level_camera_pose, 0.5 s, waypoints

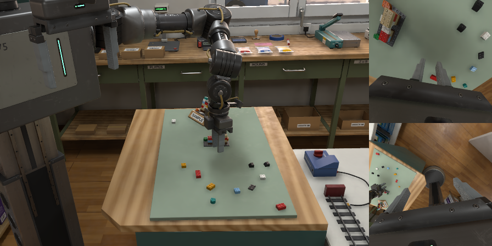R -178 183 556, 0 100 0, -70 0 -72, 110. L 92 603 986, 0 100 -1, 36 0 -93, 28. Base. Camera 1545, -2 46 89, 100 3 0
R456546389500600500430500428110 L523651497500600499536500407028 B500500500

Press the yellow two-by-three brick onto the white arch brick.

L515659464500600500570500429028
